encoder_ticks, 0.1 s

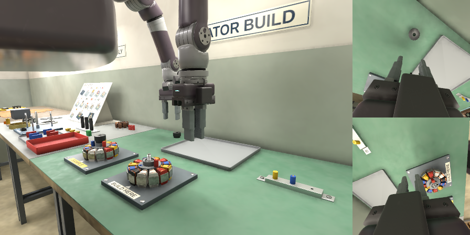R joints -22 41 28 113 12 -1 97, 335 -78 132, 0 0 -100, -100 -6 0, 22. L joints 14 59 18 77 0 26 20, 496 299 110, -1 0 -100, 57 -82 0, 46. Torso joints 858. Base. Camera 36 -474 259, 52 84 -17, 85 -53 -2
1794,2513,2361,3330,2187,2036,3150,22,2210,2724,2249,2924,2052,2347,2280,46,858,0,0,2048

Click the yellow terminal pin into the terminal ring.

1831,2612,2196,3400,2232,2031,3060,22,2210,2724,2249,2924,2052,2346,2281,46,858,0,0,2048
